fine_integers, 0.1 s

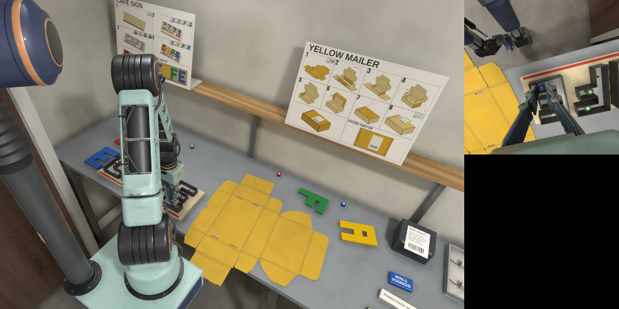R 340 217 859, -1 -1 -100, -1 100 -1, 19. Base. Camera -203 -332 1760, 66 36 -66, 52 -85 5
34021,21745,85852,93,-31311,110,1870,0,0,0

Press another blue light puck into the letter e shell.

34227,21790,85505,100,-31312,115,885,0,17,0
